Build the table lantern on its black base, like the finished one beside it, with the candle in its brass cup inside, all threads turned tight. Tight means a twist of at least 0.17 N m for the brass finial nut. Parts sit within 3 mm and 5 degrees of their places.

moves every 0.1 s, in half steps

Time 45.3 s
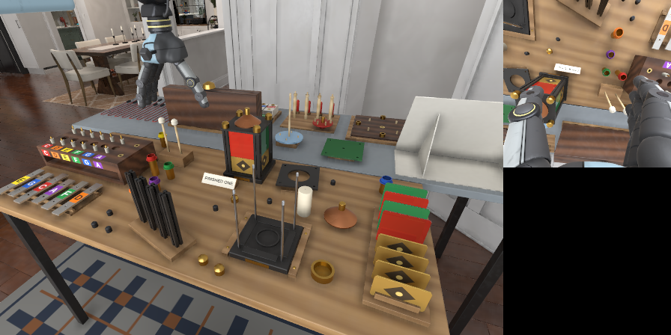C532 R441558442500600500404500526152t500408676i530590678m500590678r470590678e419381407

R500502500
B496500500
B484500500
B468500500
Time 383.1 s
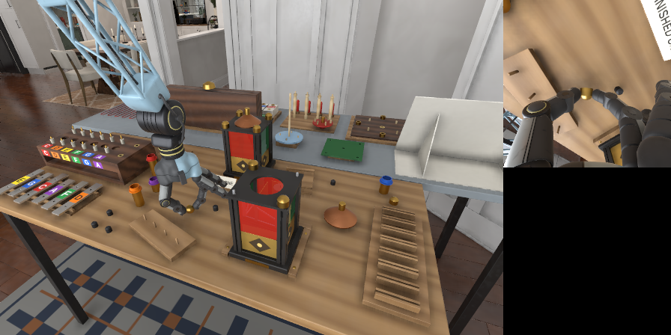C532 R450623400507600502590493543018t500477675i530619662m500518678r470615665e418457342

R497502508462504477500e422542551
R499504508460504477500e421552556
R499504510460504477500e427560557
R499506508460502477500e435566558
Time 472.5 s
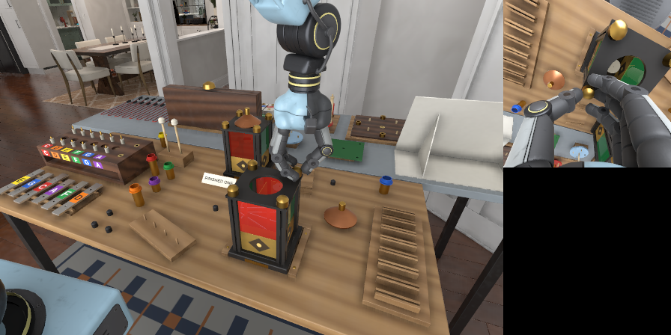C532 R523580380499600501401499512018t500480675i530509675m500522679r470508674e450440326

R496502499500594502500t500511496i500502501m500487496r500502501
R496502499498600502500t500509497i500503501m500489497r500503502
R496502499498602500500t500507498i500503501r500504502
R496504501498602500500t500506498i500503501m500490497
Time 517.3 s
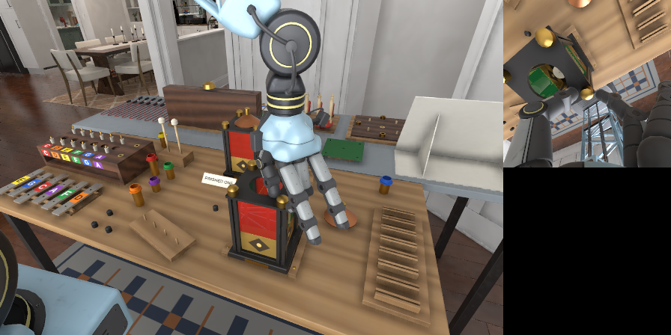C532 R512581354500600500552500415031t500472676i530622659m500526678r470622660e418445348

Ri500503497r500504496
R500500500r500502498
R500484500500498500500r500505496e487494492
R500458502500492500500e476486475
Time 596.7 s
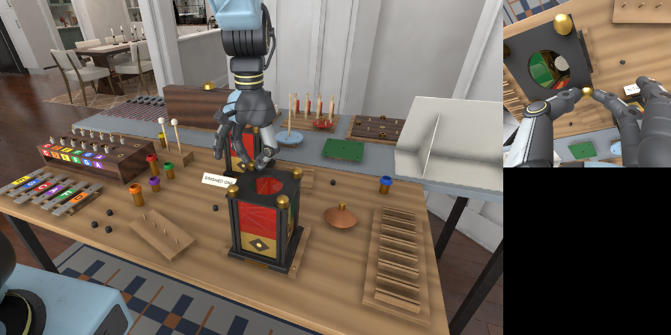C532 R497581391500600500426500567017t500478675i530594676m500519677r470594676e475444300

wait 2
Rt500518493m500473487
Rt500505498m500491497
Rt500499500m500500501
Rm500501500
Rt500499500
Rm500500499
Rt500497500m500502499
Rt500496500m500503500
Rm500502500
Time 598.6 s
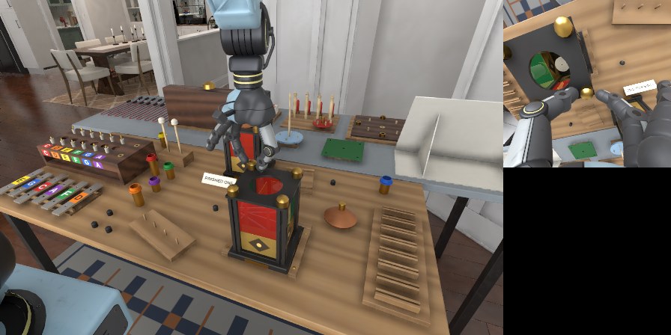C532 R497581390500600500426500568030t500472676i530621660m500526678r470621660e474444300

R500470500500504500500i500503498r500503497
R501448496500512500500
R507442481500542500500i500501499r500502499
R514454468500570500500i500501499
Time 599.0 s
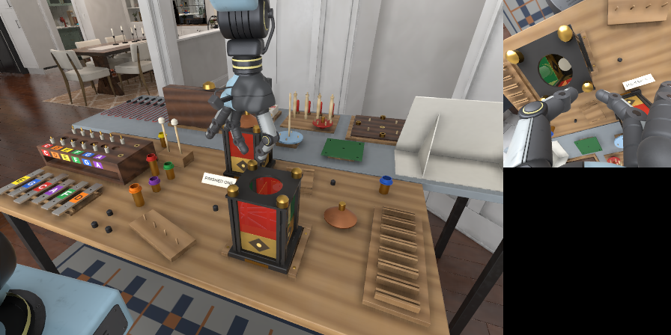C532 R497574390500600500431500572031t500471676i530623658m500526678r470623658e467440297

R518468459500588500500i500502498
R518478455500594502500e440476488
R520488453500594502500e450482489
R522494453500594500500i500503497e454484492
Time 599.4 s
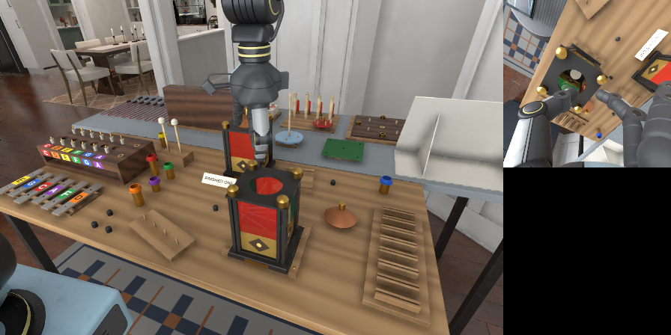C532 R501567380500600501493499600031t500471676i530622659m500526678r470625657e455435295

R520498455498594500500
R518498457498594500500
R518502457500594500500
R518504457500594500500
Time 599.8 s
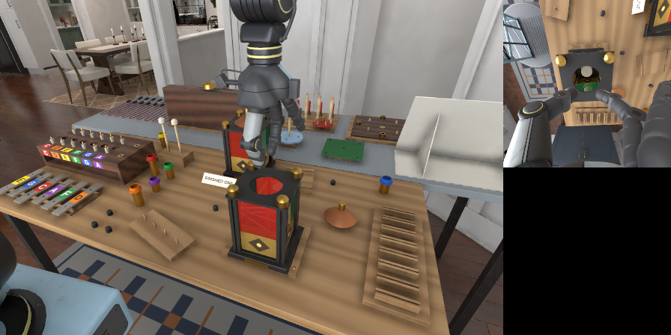C532 R505566373500600500548500588031t500471676i530622659m500526678r470625657e447433295

R516506457500594500500
R520508457500594500500
R520512455498594500500
R520516453498594500500
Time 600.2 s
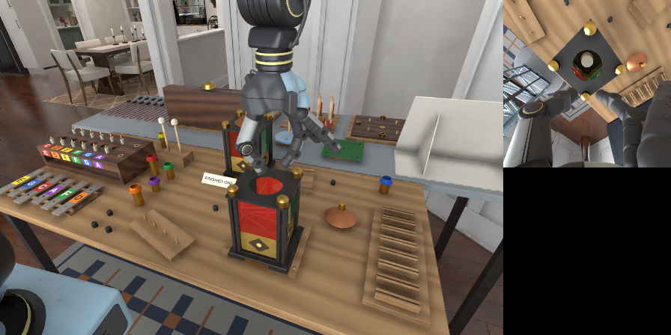C532 R509567363500600501595500532031t500471676i530622659m500526678r470625657e444432294

R520524455500588500500e499500492
R516530459500578500500
R510534470500560500500
R506532487500540500500
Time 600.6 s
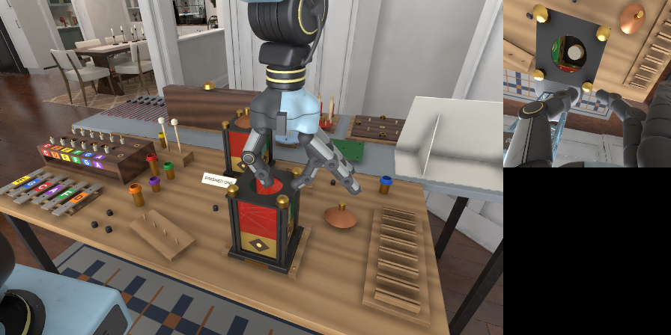C532 R512572355499600501598501482031t500471676i530622659m500526678r470625657e445432294

R501520496
R500508498500506498500
R500502500
hold
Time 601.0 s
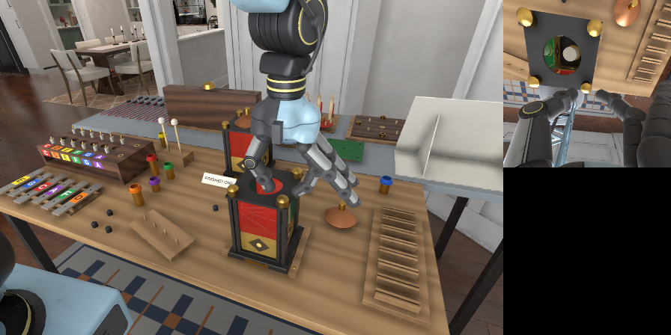C532 R512575354500600501595500469031t500471676i530622659m500526678r470625657e446432294

hold
R500512500
R496524501498498500500
R496534501
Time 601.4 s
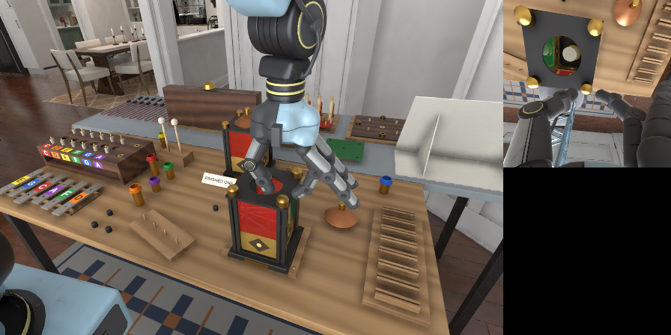C532 R512577354500600500595500470031t500471676i530622659m500526678r470625657e448433295

R500534500
R500524498
R500514500
hold
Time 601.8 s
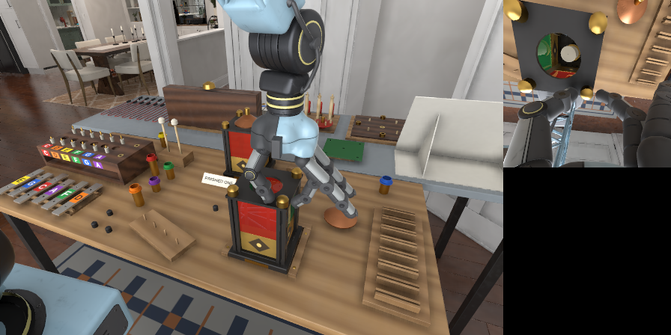C532 R512581354500600500595500470031t500471675i530622659m500526678r470625657e451434296

hold
Ri500502498m500501501
Rt500503501m500497501
Rt500506500m500494500
Rt500509501i500503497m500490500
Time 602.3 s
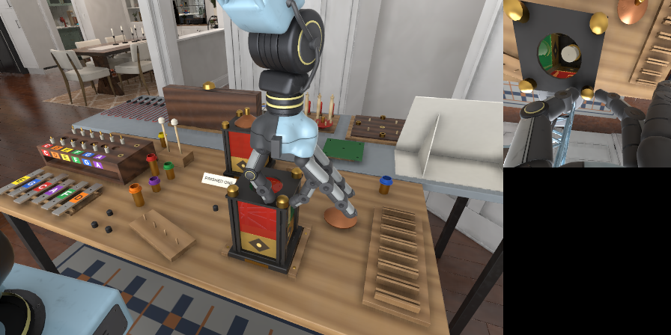C532 R512581354500600500595500470025t500474676i530621660m500522678r470625657e451434296

R500504500t500510500m500494500
Rt500505500m500500499
R500506500500500500500t500506497i500503497m500488495r500499501
Rt500515493i500500499m500472488r500494505
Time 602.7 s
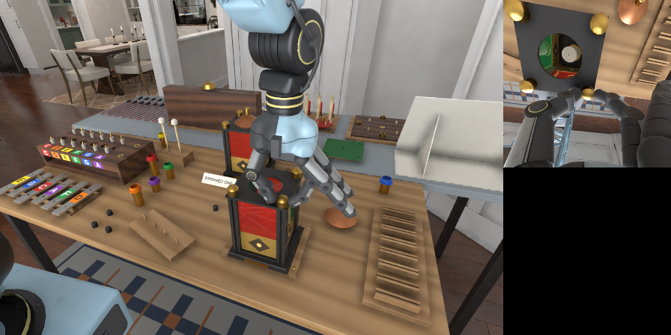C532 R512581354499600500595501470020t500478676i530620661m500521678r470624658e451434296

Rt500524488i500496503m500459479r500493506
Rt500526488i500494505m500459478r500492506
Ri500495504r500492506
Ri500496502r500492506
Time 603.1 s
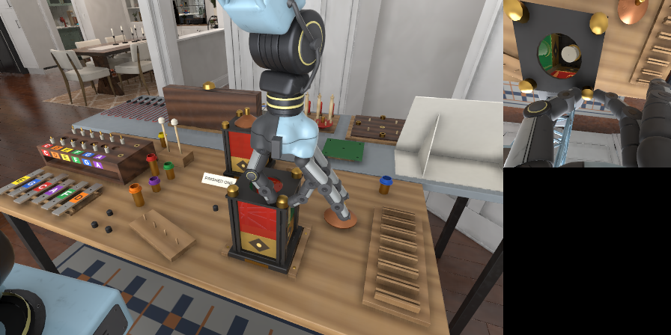C532 R512581354499600500595501470018t500478675i530612668m500520678r470614665e451434296

Ri500497502r500492505
Ri500497502r500492505
R500502500500506500500i500494504r500492505
R500502500500526500500i500496503r500492505
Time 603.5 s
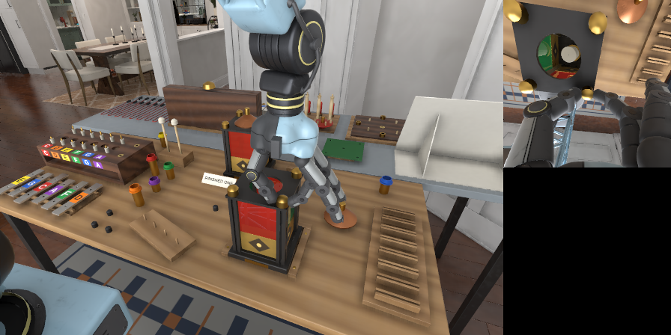C532 R512581354499600500594501467018t500478675i530606671m500520678r470604672e451434296

R500500500500546500500i500498501r500492504
R500500500500558498500
R502498500500556498500
R502498502500538498500i500498501r500496501
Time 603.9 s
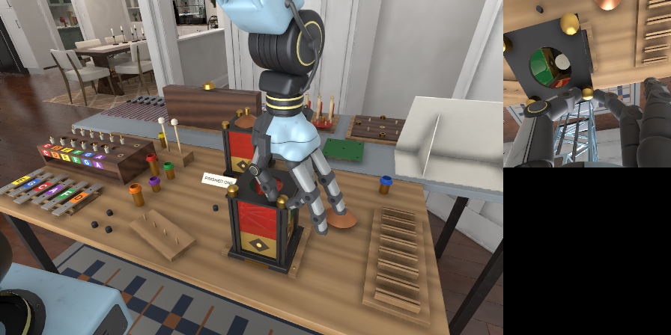C532 R512581354499600500577500436017t500479675i530605672m500520678r470597675e450434297

hold
hold
R502498502500502500500i500497501
R502498502500514500500
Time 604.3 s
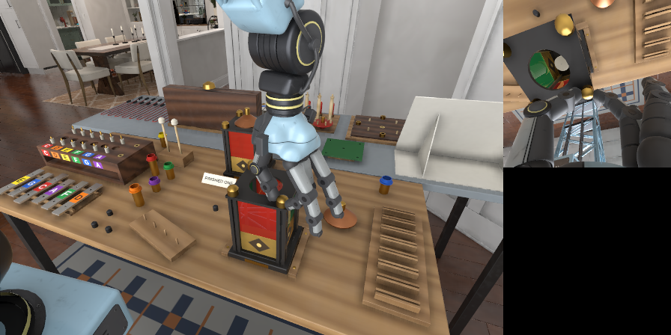C532 R511581354499600500574501433017t500479675i530601674m500519678r470594676e449433297

R502498502500526500500i500497501
R502498502500534498500i500496502
R502498502500532498500i500495502
R502498502500522498500
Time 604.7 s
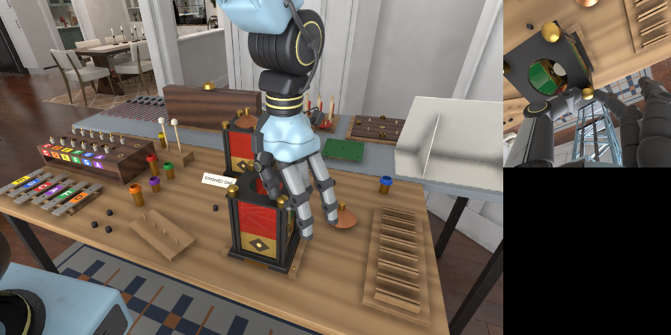C532 R512581354500600500559501419017t500479675i530596676m500520678r470594676e449433298

hold
hold
R502500500500512500500
R502500500500520500500
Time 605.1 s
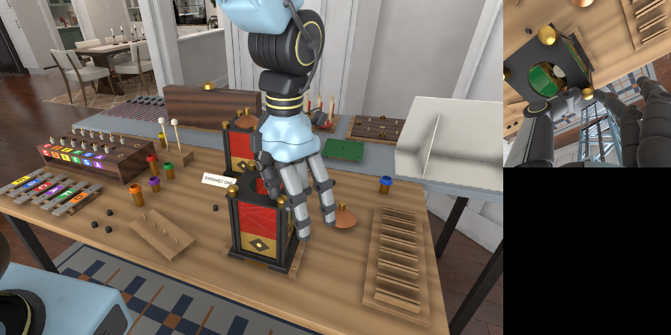C532 R512581354500600501553501415017t500479675i530595676m500520678r470594676e449433298

R502500502500526500500e497500496
R502500500498524500500
R500500500498518500500
hold
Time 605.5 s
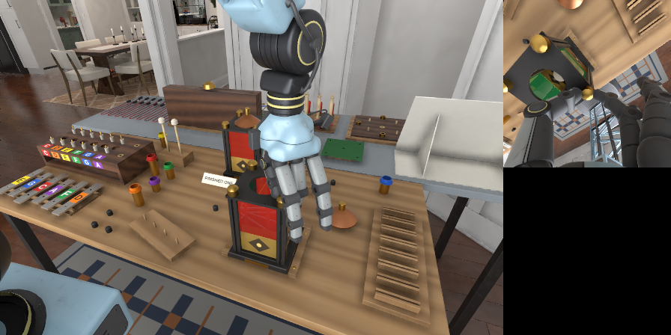C532 R512581354499600500542500409017t500479675i530595676m500520678r470594676e449434298

hold
hold
R500498498500510498500
R500498498500520498500
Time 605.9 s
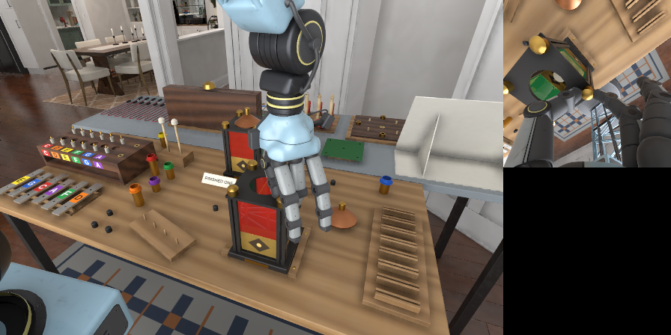C532 R512581354500600500538500408017t500479675i530595676m500520678r470594676e449433298

R500498500500526500500
R500498500500526500500
R500498498500518500500
hold
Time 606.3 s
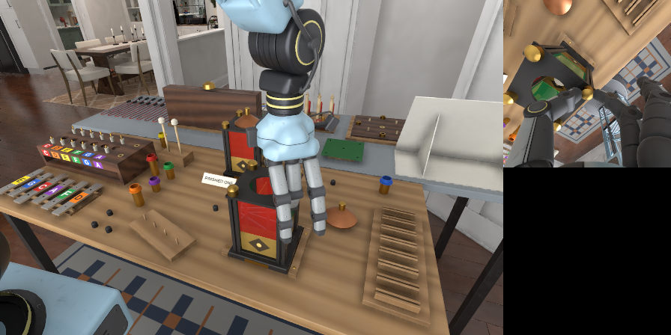C532 R512581354500600501526501403017t500479675i530595676m500520678r470594676e448433298

hold
R500502500500500500500
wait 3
Rt500521491m500465482
Rt500509497m500484494
Rt500499500m500500501
Rm500501500
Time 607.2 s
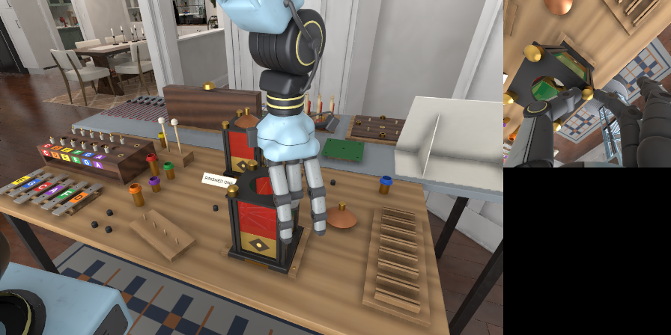C532 R512581354500600501526501404020t500477675i530595676m500521679r470594676e448433298

hold
Rt500500499m500500499
Rt500498500i500504498m500502499r500504498
Rt500495500i500510495m500505499r500510495
Rt500493501i500516491r500515492
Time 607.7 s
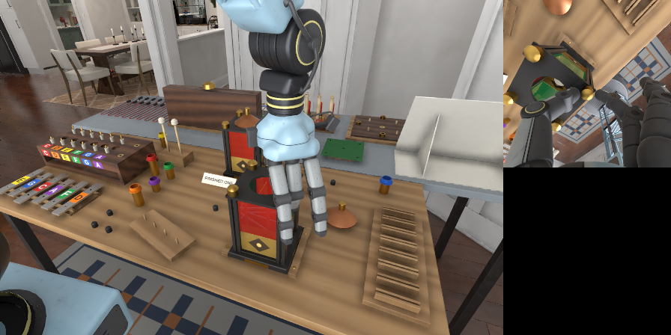C532 R512581354500600501526501403028t500474675i530602673m500525678r470600673e448433298

Rt500495500i500516490m500503500r500520488
Rt500498500i500515490
Ri500512491r500511493
Rt500501500i500509493r500508494
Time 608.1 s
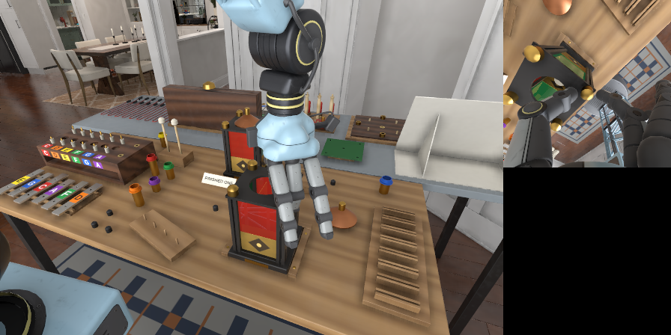C532 R512581354500600501526501403033t500471675i530618662m500527678r470618662e448433298

R500500500i500506495r500506495
R500498500498502500500
R500496500
R500496500i500501499r500501499
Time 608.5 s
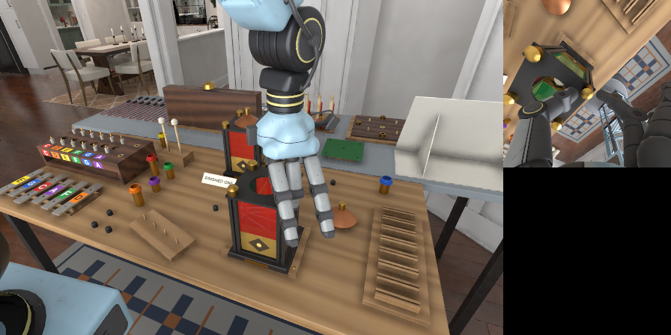C532 R512581354500600500525500403032t500471675i530624657m500527678r470624657e448433299

R500478500500496500500
R500456502500488500500
R504448512500460500500
R510458525500428500500
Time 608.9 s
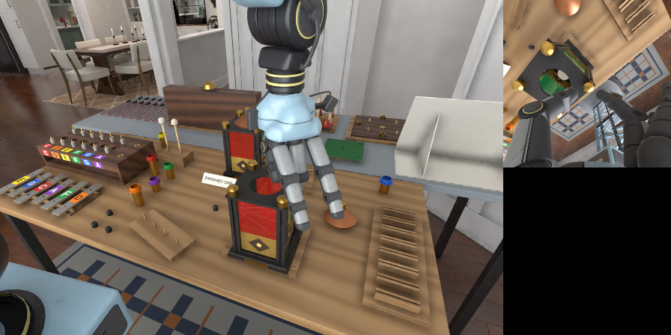C532 R512572356500600500542500409032t500471675i530624657m500527678r470624657e443432297

R517474532500408500500
R517484536500404500500
R515490534500402500500
R515496534500400500500e530508498
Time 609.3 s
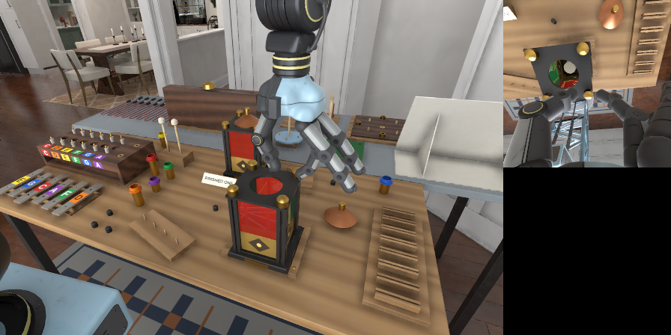C532 R515569363500600500589500455032t500471675i530624657m500527678r470624657e446433298

R515498534500400500500
R515500534500400500500
R515502536500400500500
R515504534502398500500
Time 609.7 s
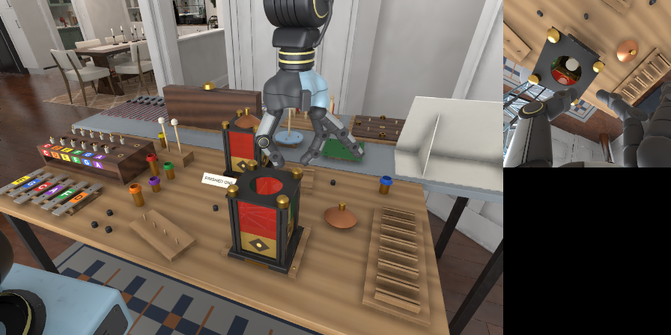C532 R519568370500600500597500523032t500471675i530624657m500527678r470624657e453435298

R515506534502398500500e544514496
R515510536500400500500
R517516536500404500500
R515524532500408500500
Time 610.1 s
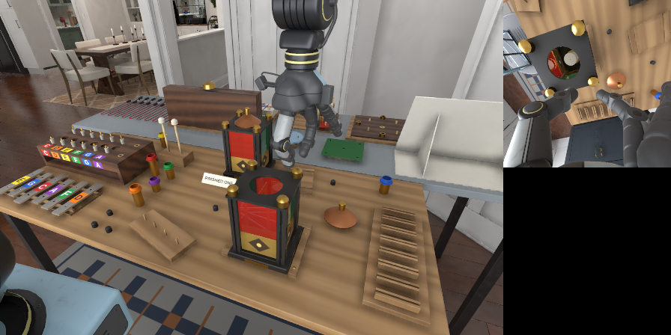C532 R521570376500600500566500575032t500471675i530624657m500527678r470624657e463438298

R510526525500424500500
R506528515500446500500
R503522508502470500500e523512495
R500512502
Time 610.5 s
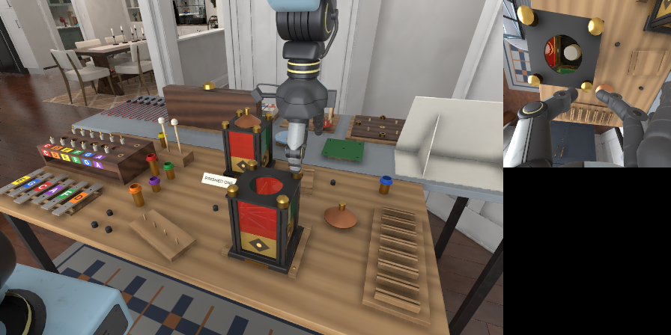C532 R523575380500600500530500595032t500471675i530624657m500527678r470624657e471442298

hold
hold
hold
R498516500
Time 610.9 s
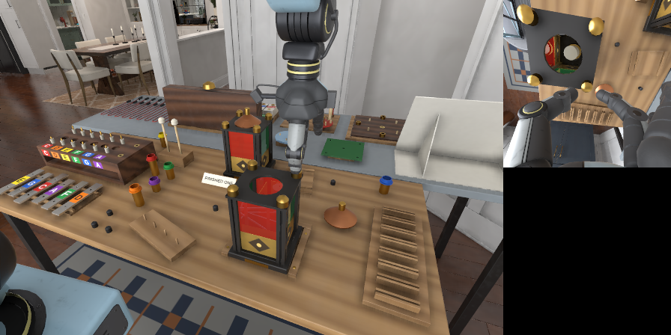C532 R523575380500600501530499595032t500471675i530624657m500527678r470624657e472442298

R496530501
R496538501
R500532500
R500520500
